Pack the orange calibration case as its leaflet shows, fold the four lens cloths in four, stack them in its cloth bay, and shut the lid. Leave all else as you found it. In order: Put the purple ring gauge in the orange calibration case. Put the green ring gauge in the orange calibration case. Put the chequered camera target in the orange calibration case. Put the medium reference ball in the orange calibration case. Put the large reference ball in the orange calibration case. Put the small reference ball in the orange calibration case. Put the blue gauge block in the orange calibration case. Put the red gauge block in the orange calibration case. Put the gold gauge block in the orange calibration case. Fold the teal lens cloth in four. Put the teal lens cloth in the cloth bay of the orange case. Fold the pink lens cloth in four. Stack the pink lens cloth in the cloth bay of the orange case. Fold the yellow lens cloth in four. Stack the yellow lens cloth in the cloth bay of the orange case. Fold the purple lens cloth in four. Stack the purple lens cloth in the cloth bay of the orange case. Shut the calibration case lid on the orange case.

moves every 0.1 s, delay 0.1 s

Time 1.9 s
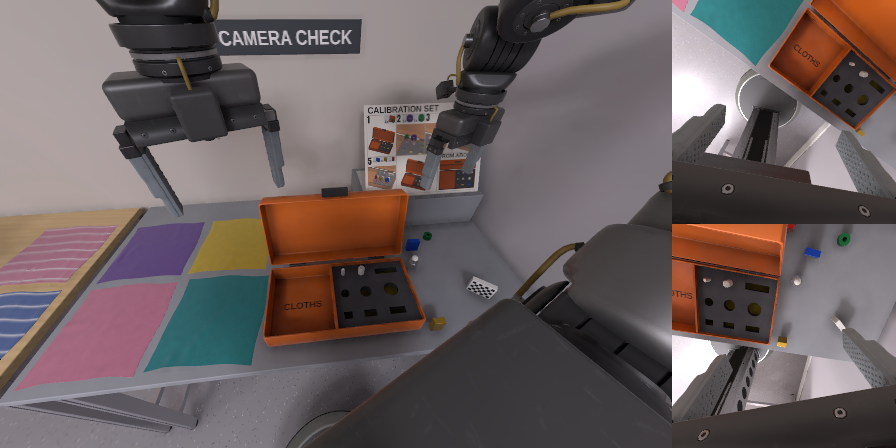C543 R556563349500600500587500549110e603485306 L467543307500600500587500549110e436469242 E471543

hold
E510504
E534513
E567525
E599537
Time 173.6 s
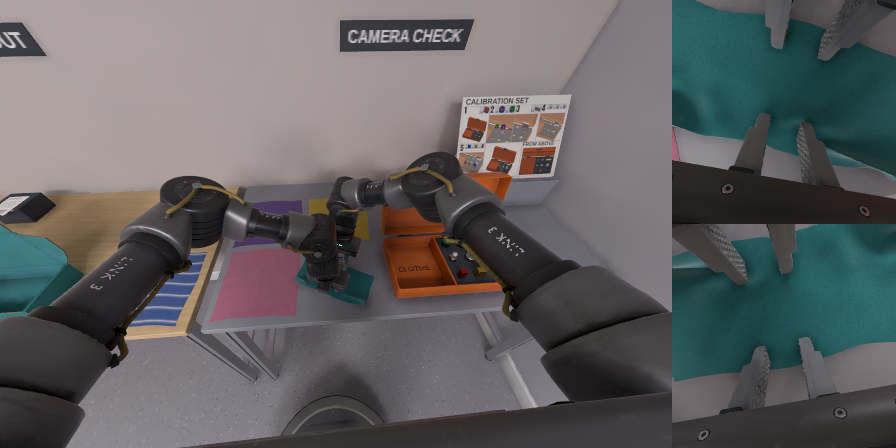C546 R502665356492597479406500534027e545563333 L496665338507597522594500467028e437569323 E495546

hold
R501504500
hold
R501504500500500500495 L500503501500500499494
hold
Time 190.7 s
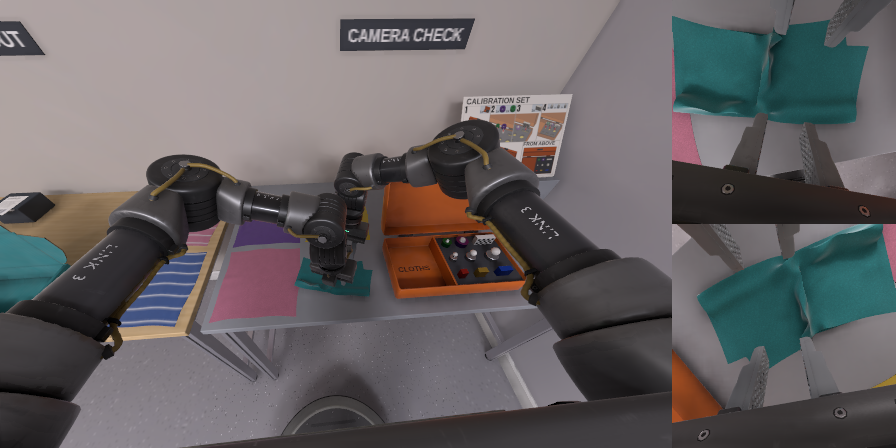C546 R508648356493598479405500531033e554550334 L501648334508597521595499469033e439559324 E495546

R517480498 L514480490
R513485499 L511486492e510496499
R509491499 L507491495e507504499
R504495499 L504496498e502505500
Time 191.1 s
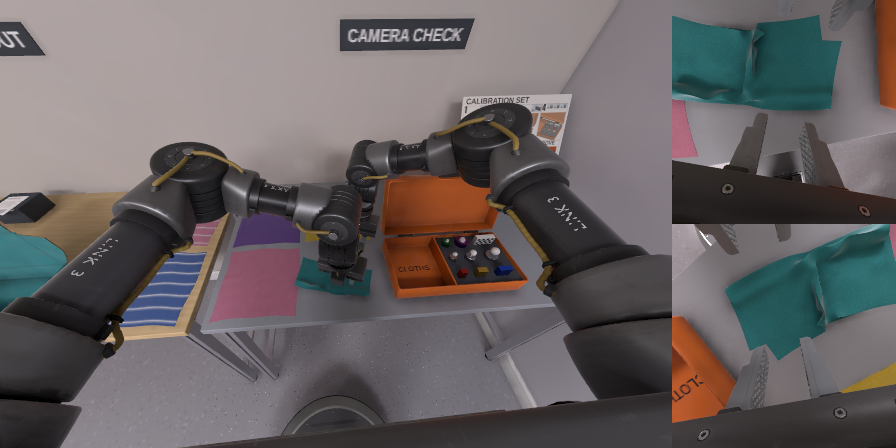C546 R514640355493597479405500531033e562544334 L506640331507598521595499469033e444555323 E495546

Re502499500 Le501504500
hold
R500500500
hold
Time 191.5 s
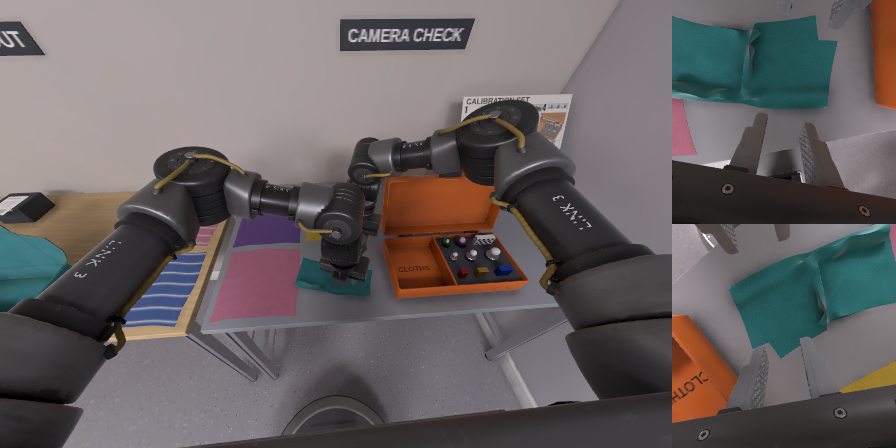C546 R515640355493597479405500531033e563543334 L507640330507598521595499469033e445555323 E495546

hold
R500504499500497500500 L498498499500502500500
R499508497501494500500 L497496497500503500500e498491501
R498514494502489500500 L495494495500505500500e496486501
R498518493502486500500 L493492494501506500500e495482500
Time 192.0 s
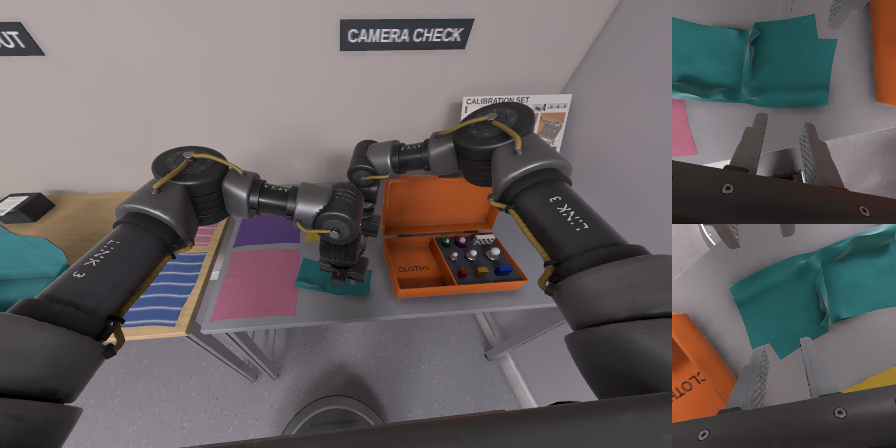C546 R515642354494597479404500528033e562544334 L506639330508598521594499467033e444555323 E495546

R499523493502485499500 L492491494501507500500e493483500
R499526494502485499500 L492492494500507500500e491485500
R499524497503485500500 L493491494500507500500e494483499
R500527498502486500500 L492493493500507501500e494483499
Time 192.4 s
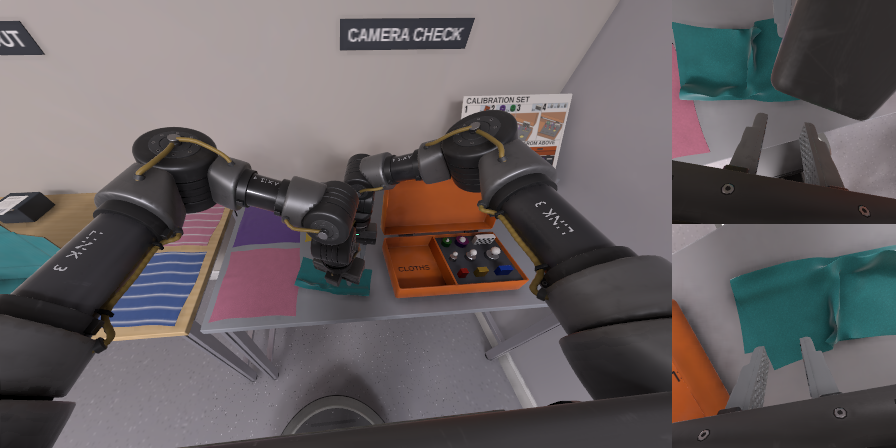C546 R514649352499598481400500509033e558548334 L504636328510597521591500459033e441548324 E495546

R500526499502491500500e494521500 L493492494500507501500
R500523500 L494492495500506500500
R500520499 L495495496500504500500
R500514500 L496496497500503500500
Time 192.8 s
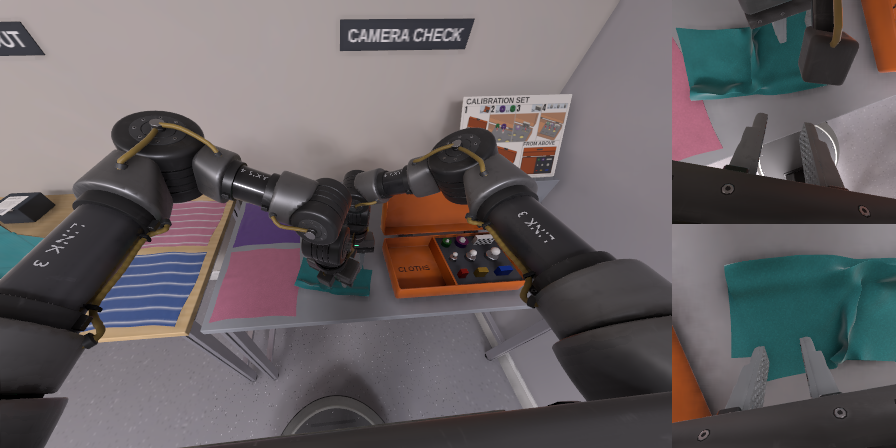C546 R514660352501599483400500496033e555556334 L500633325511597520587500450033e438542323 E495546

R500507500
R500502500
hold
hold
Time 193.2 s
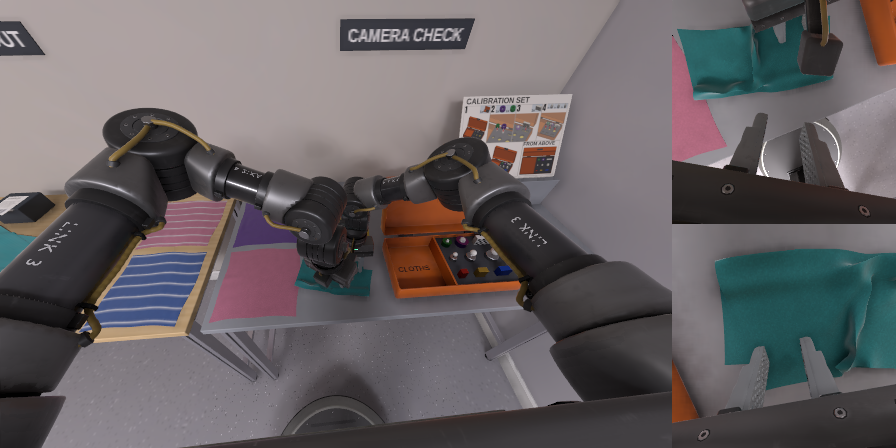C546 R514663352501599483400500496033e555558334 L500632325511597520586501448033e437542323 E495546

hold
R500501500
hold
R500501499
R500501499
hold
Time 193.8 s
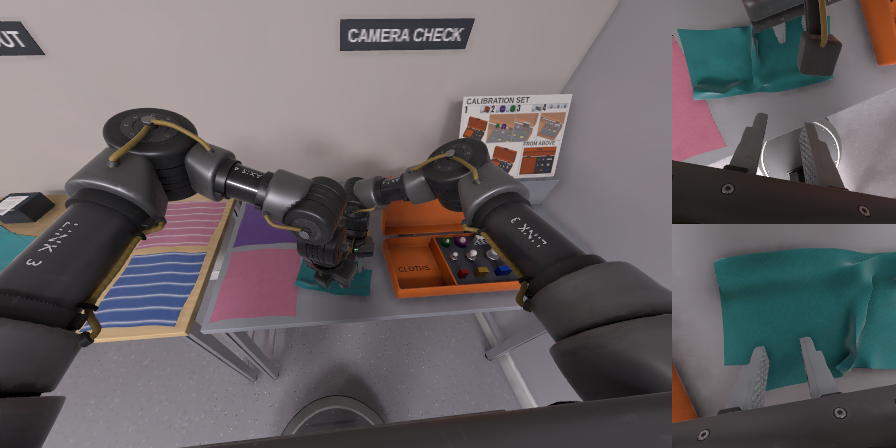C546 R514663352501599483400500496033e555558334 L500632325511597520586501448033e438542323 E495546

R500502500
hold
hold
R500501499
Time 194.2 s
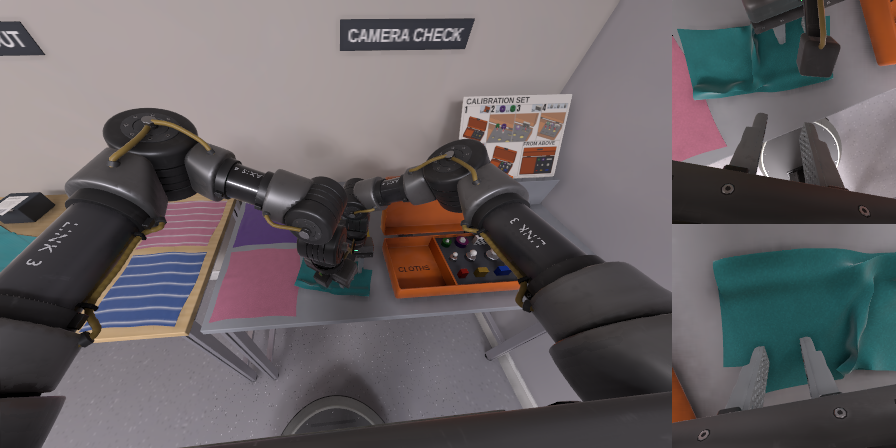C546 R514664351501599483400500496033e555559334 L500632325511597520586501448033e438542323 E495546

R501501499500501500500
R502501497500503500500
R503501497500504500500
R503502496500505500500
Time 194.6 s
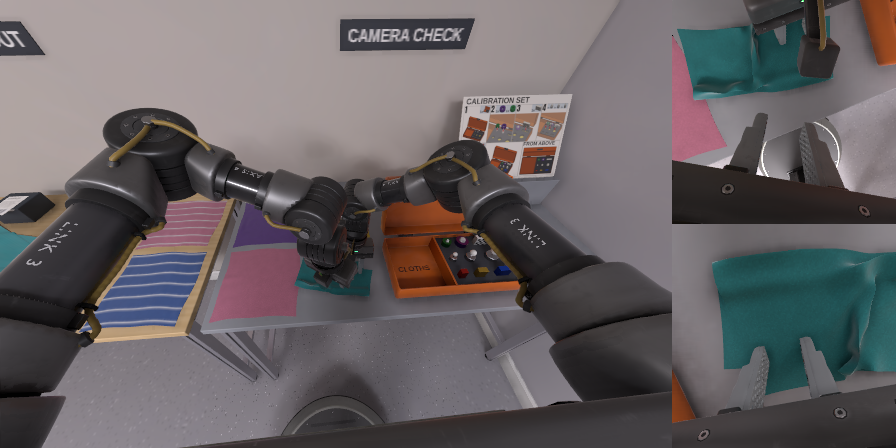C546 R514665351501599483400500498033e556559334 L500632325511597520586501448033e438542323 E495546

R503502496500505500500
R503501496500505500500
R504501496500505500500
R504501496500505500500
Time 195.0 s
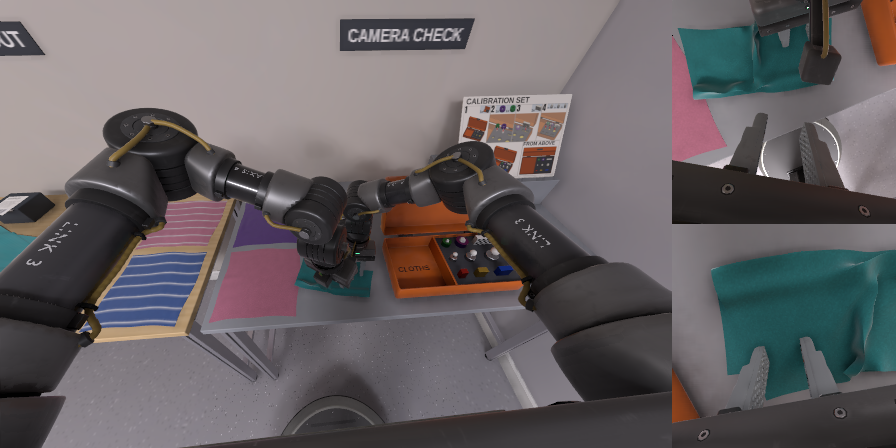C546 R516665350500599483400500505033e558560334 L500632325511597520586501448033e438542323 E495546

R503501495500505500500
R503501496499505500500
R503501496499505500500
R504501496500505500500
